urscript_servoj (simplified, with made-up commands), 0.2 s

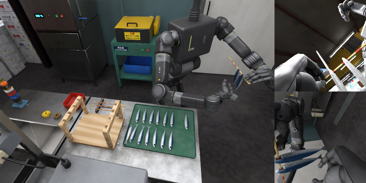R joints 39 26 -39 87 119 -80 61, 374 1 232, -70 66 27, 35 65 -67, 17, tips 15 24 124, 15 68 125, 6 45 64, -10 42 57, -22 41 52. L joints 56 19 -48 57 -16 90 89, 456 18 317, -39 -90 -18, 15 13 -98, 0, tips 15 -41 124, 21 -55 125, 4 -54 124, -12 -52 122, -27 -51 110. Torso joints 380. Base. Camera 834 -751 876, -69 26 -68, 41 91 -7
right: servoj([0.6720, 0.4585, -0.6860, 1.5216, 2.0764, -1.3931, 1.0577])
right: rq_move(210)
right: set_thumb([0.015, 0.024, 0.124])
right: set_index([0.015, 0.068, 0.125])
right: set_middle([0.006, 0.045, 0.064])
right: set_ring([-0.010, 0.042, 0.057])
right: set_little([-0.022, 0.041, 0.052])
left: servoj([0.9737, 0.3246, -0.8292, 0.9995, -0.2847, 1.5742, 1.5494])
left: rq_move(255)
left: set_thumb([0.015, -0.041, 0.124])
left: set_index([0.021, -0.055, 0.125])
left: set_middle([0.004, -0.054, 0.124])
left: set_ring([-0.012, -0.052, 0.122])
left: set_little([-0.027, -0.051, 0.110])
set_torso([0.380])
set_base([0.000, 0.000, 0.0000])

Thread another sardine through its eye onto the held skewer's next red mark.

right: servoj([0.6446, 0.4861, -0.6952, 1.4863, 2.0755, -1.3920, 1.0125])
right: rq_move(209)
right: set_index([0.015, 0.069, 0.125])
right: set_middle([0.006, 0.045, 0.070])
right: set_ring([-0.010, 0.041, 0.064])
right: set_little([-0.021, 0.040, 0.058])
left: servoj([0.9746, 0.3252, -0.8287, 1.0030, -0.2836, 1.5710, 1.5522])
left: set_thumb([0.015, -0.066, 0.113])
left: set_index([0.020, -0.038, 0.118])
left: set_middle([0.005, -0.047, 0.121])
left: set_ring([-0.012, -0.049, 0.120])
set_torso([0.379])
set_base([0.000, 0.000, 0.0002])
